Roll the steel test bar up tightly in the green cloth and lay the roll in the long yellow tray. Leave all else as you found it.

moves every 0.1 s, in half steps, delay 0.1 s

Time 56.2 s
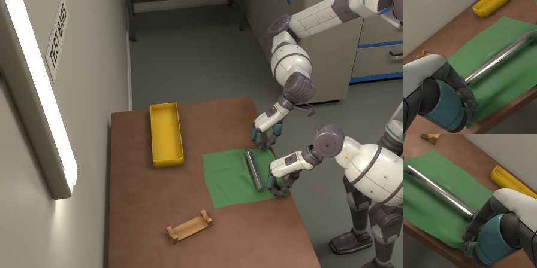C541 R548764538500600500403500476000t522552651i530570654m506567653e576714660 L555763484500600500600500507000t521448651i530433654m506433653e676742431

hold
hold
L500500500
hold
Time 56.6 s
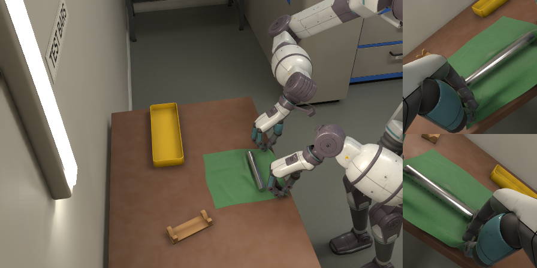C541 R548764538501600500403501476000t522552651i530570654m506567653e576714660 L555763484500600500600500507000t521448651i530433654m506433653e677742431

hold
R503502501e496496500
hold
hold
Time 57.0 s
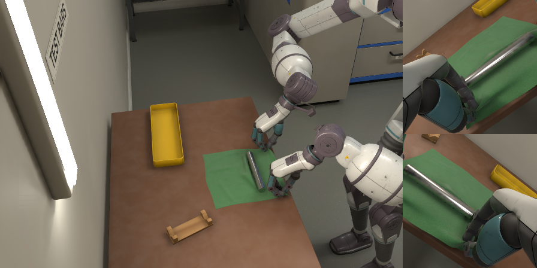C541 R548764538501600500403501476000t522552651i530570654m506567653e576714660 L555763484500600500600500507000t521448651i530433654m506433653e677742431

hold
hold
R496488500 L496490498
R487476501 L490478494
R474472499 L477470492
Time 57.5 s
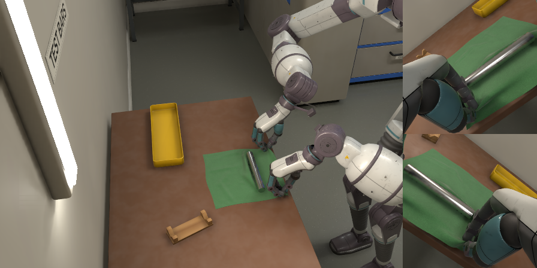C541 R548763538501600500403501476000t522552651i530570654m506567653e576714660 L555762484500600500600500507000t521448651i530433654m506433653e676742431

R460476495 L463474491
R448480491 L450478490
R441484490e479484487 L444486491
R441492490e479484487 L441494490
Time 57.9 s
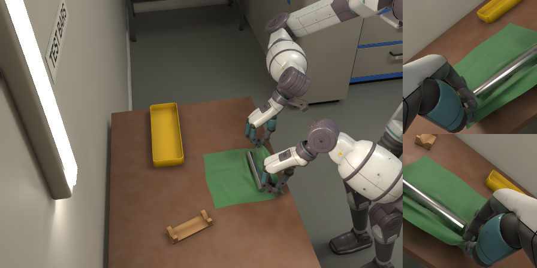C541 R540758537500600500403501476000t522552651i530570654m506566652e572711659 L548757483500600500600500507000t521448651i530433654m506433653e668741431

R441498490e483490487 L443500489
R447508492e489496488 L448508491
R452514493 L456514491
R466520494 L469522495
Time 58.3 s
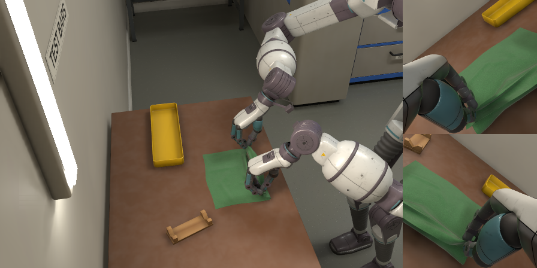C541 R528758535501600501403501476000t522552651i530570654m506566652e569709656 L536757481501600500600499507000t521448651i530433654m506433653e658740433

R485526497 L485528497
R500528500 L502528499
R508524502 L510522501
R508514502 L510514501
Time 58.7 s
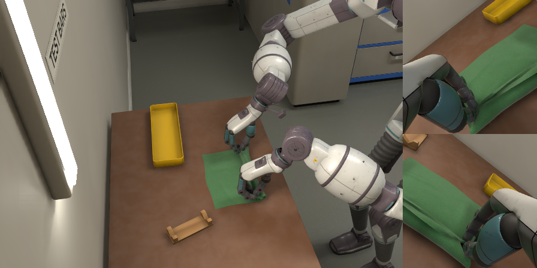C541 R524763534501600500403501476000t522552651i530570654m506566652e569710655 L532762480501600501600499507000t521448651i530433654m506433653e657741435

hold
Rt501509497
hold
hold
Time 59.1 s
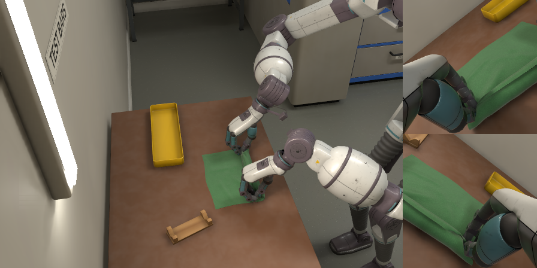C541 R525764534500600500403500476000t522552651i530570654m506566652e570711655 L533763480500600501600500507000t521448651i530433654m506433653e659741435

Ri500491497
Rt501508497i500492497m500499500 Lt502492497i500507497m500501500
Rt501500500i500497499m500503501 Lt501499500i500501499m500497501
Rt500491502i500504501m500508502 Lt500509502i500494501m500492502
Rt500487503i500506501m500509502 Lt500513502i500492501m500491501
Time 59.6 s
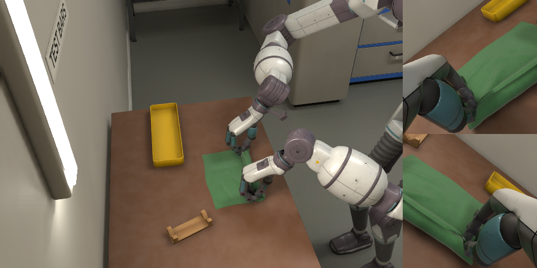C541 R525765534501600500403501476000t522552651i530570654m506567653e570711655 L533763480500600501600500507000t521447651i530432653m506433653e659741435

Ri500506501 Lt500513502i500492501m500494501
Rt499494501m500503500 Lt500510501
Lt500507501i500499500
hold
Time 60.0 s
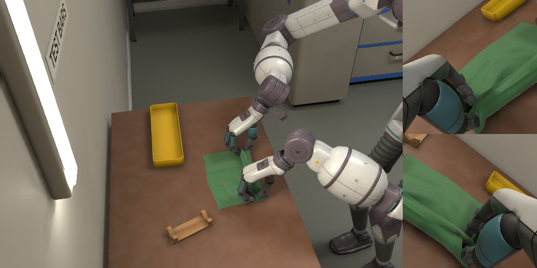C541 R525765535501600500403501476015t522540654i530576655m506576655e570711655 L533763480500600500600500507016t521460653i530423655m506424654e659741435

R499494503 L499496498
R499484510 L500490493t500501500
R499470514 L502480487t500499500
R504458519e494474517 L502474483t500497500
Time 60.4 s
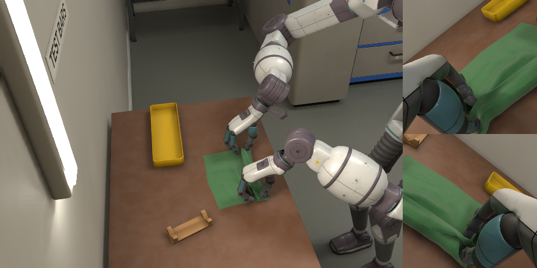C541 R524763535500600500403500476017t521539654i530576655m506576654e570710656 L533763479500600500600500507020t521464654i530424655m506424655e659741434

R512454514498502501500 L496468477t500496500
R527462498494502506500 L491466468
R543478482490504510500 L488466459t500502500i500497500m500496500
R554492466482506517500 L484464449t500507500i500493500m500493500
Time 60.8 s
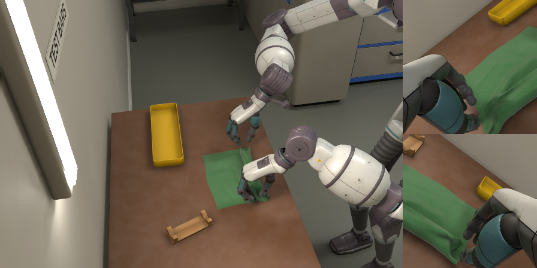C541 R527754537499600498403498477017t521539654i530576655m506576654e570707660 L532756474500600500600500507017t521461654i530424655m506424655e657738431

R564502454477508520500 L477464440500496500500t500510500i500490500m500490500e485472470
R569508448475508521500 L474474434500494500500t500511500i500489500m500489500
R568510447475508521500e539560475 L473482430500492500500t500511500i500489500m500489500
R568510447474508522500e543562471 L474486432500490500500t500510500i500491500m500490500
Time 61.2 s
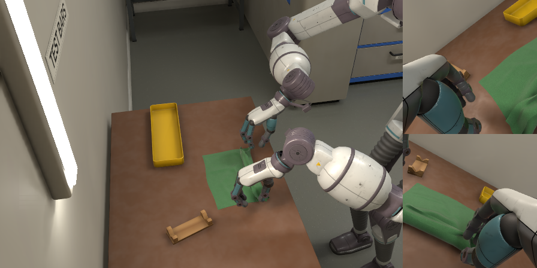C541 R539753528485597483403482483017t521539654i530576655m506576654e576717657 L528749462500600500600500509037t521471654i530413654m506413655e655733425

R567508448474508522500e546564467 L477488440500490500500i500494500m500494500
R566510450477508520500e549564465 L481492451500492500500
R555508459480508518500e544552468 L484492461498494501500
R540506470485506513500 L488494472
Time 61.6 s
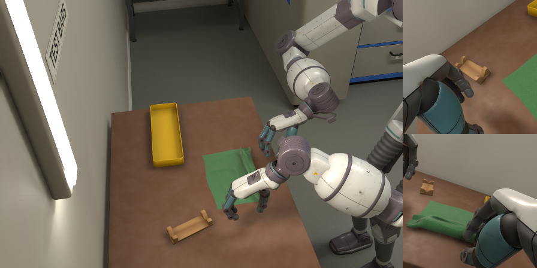C541 R552754517469590468406466494017t521539654i530576655m506576654e585729651 L523747450501600501599499515056t521480654i530404654m506404655e652730422

R524506482491502508500 L494498482498498501500
R511504491496500505500
hold
hold
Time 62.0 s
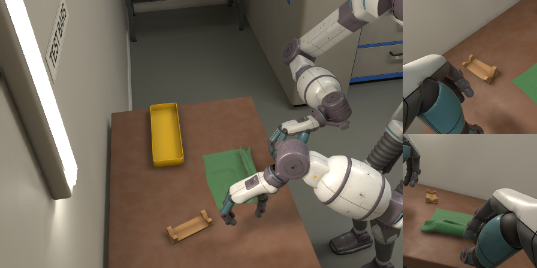C541 R558755512462585462409459499017t521539654i530576655m506576654e590735647 L521746445500600500599500517056t521480654i530404654m506404655e652728422

hold
Rt504502500i500504501
Rt531515497i501525502m499515505
Rt555536483i504563492m499547506
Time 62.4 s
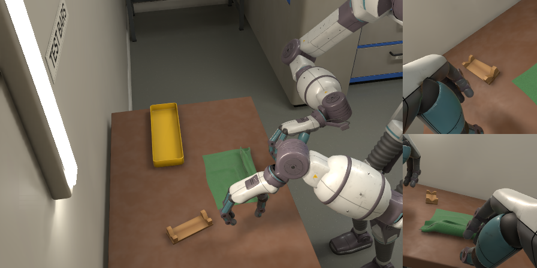C541 R558755512462584462409459499017t524541654i530579656m506577655e590735647 L521746445500600500599500517056t521480654i530404654m506404655e652728422

Rt556555463i506583472m500582492
Rt528564449i505564469m501591467
Rt495555453i503531479
Rt486531474i501512490
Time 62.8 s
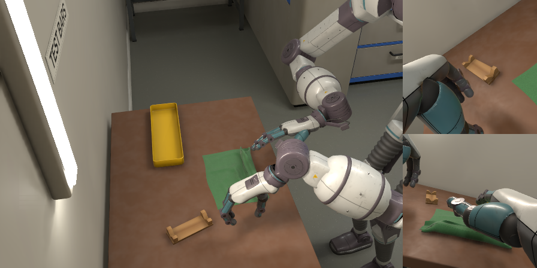C541 R558755512462584462409459499044t589606609i536667630m506675640e590735647 L521746445500600500599500517056t521480654i530404654m506404655e652728422

Rt492511491i501508492m501507492
Rt494504499
R501506497t496502501
R503518489t498501500
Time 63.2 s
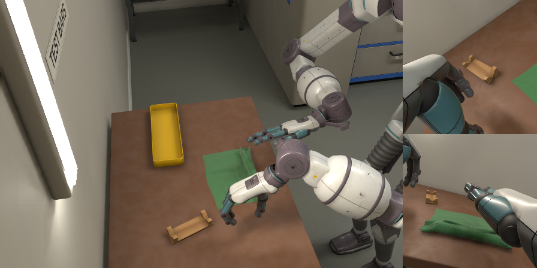C541 R558755512462584462409459499036t575627592i537677620m507689626e590735647 L521746445500600500599500517056t521480654i530404654m506404655e652728422

R505536481t498501499
R509556472t496502499e511522475
R511568466t498501500e513524470
R511570466e516524468
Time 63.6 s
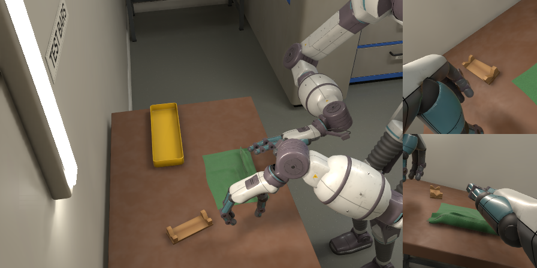C541 R559764508462584462409459499034t572628592i538677620m507689626e592738644 L522746445500600500599500517056t521480654i530404654m506404655e652728422

R509564472t501500500e519520473
R508554482t501500500e515514482
R504544491t502499500e511510491
R501536497e508506498
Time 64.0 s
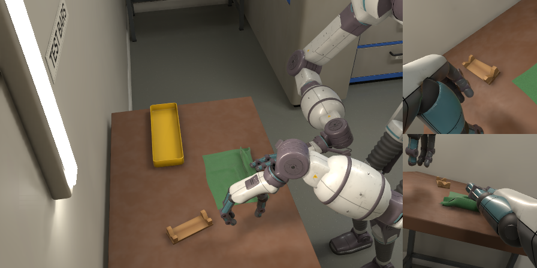C541 R561777502462584462409458499035t574628592i538677620m507689626e595742638 L521746445500600500599500517056t521480654i530404654m506404655e652728422

R493528500t499500500e502502499
R477516497t498501500m498496505e494496497
R457512493m496494508e483492494
R438510489m495492510e474488492
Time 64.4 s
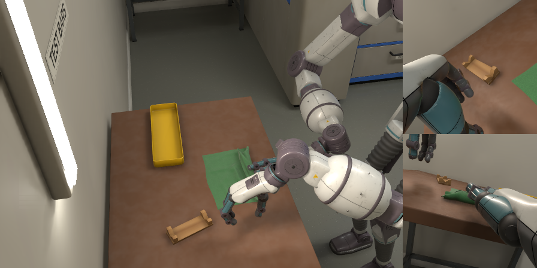C541 R558781502460584462410457499038t573628592i538677620m509695619e596743638 L522746445500600500599500517056t521480654i530404654m506404655e652728422

R429510488t500500499m496492511e471486489
R426510487t501500500m496494508e470486487
R426510487t499500500m496492510e470486487
R424512488m496490512e470486487
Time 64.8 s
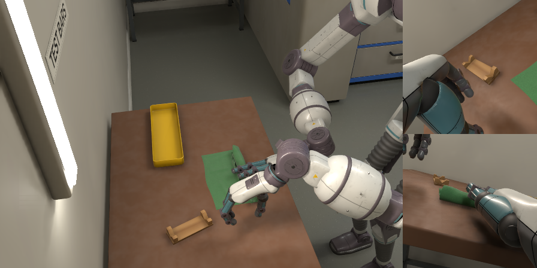C541 R543782499460584463410456499038t574628591i538677620m507694621e590740635 L522746445500600500599500517056t521480654i530404654m506404655e652728422

R423512487m496490511e470484485 L497500499
R424514488m496492509e472486484
R424516488m496493508e472486484
R424514488e474486483
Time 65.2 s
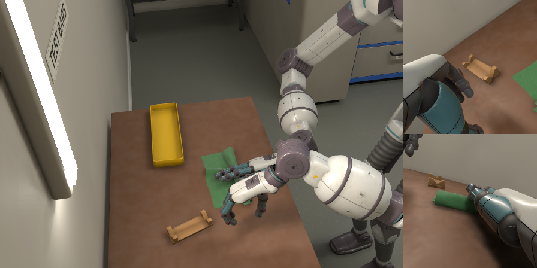C541 R528782496460584463410456498034t572628591i538677620m506688627e584737632 L522746445500600500599500517056t521480654i530404654m506404655e652728422

R431512489e477488483
R445514493e484492488
R463506496m498498502e490494494
R483490498m499499500e494494501
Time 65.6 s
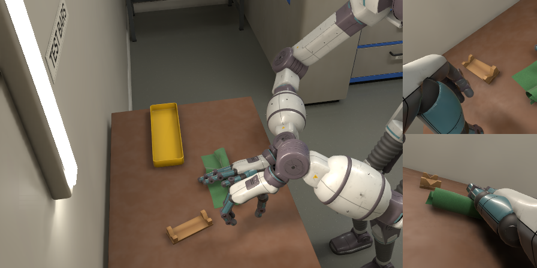C541 R515783494461585464410457498033t572628591i538677620m504685631e578734628 L522746445500600500599500517056t521480654i530404654m506404655e652729422

R501474502m500501499e497494506
R515456503m501503497e498492513
R539458508m502504495e505496516
R570476513m502503496e518508520
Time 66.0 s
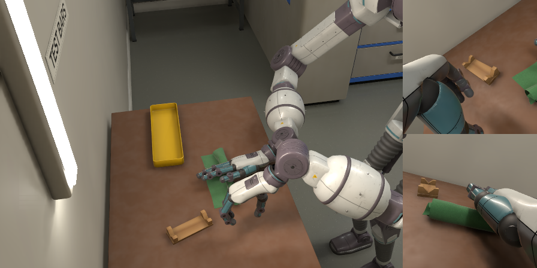C541 R516776494462584462409458499034t572628591i538677620m504687629e577733629 L521746445500600500599500517056t521480654i530404654m506404655e652728422

R587492515e528516521
R584496514m501501499e531518517
R570496513e526514513
R552500509e519510510
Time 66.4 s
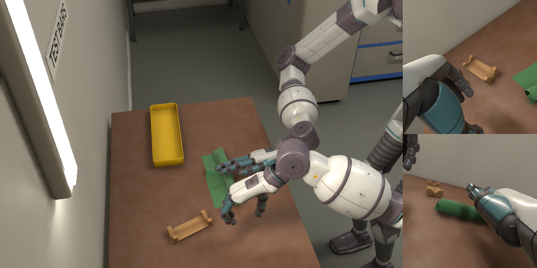C541 R533774497462584462409458499035t572628591i538677620m506689626e582735633 L521746445500600500599500517056t521480654i530404654m506404655e652728422

R531500505e509506504
hold
R503502501
hold
